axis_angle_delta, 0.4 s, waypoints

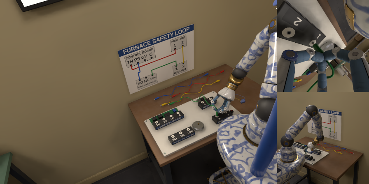R 312 40 86, -18 66 -73, -23 69 69, 1, tips 0 -6 130, 8 4 133, -9 3 133. Base. Camera -289 593 947, 76 -16 -63, -35 -92 -19

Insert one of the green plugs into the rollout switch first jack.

position: 0.1 0.0 -1.6; rotation: -0.89 -0.28 -0.36 0.2; gripper: 0.1; thumb: 0.0 0.9 -0.7; index: -1.8 -1.0 -1.6; middle: 1.8 -0.9 -1.6
base: 0.0 0.0 0.0
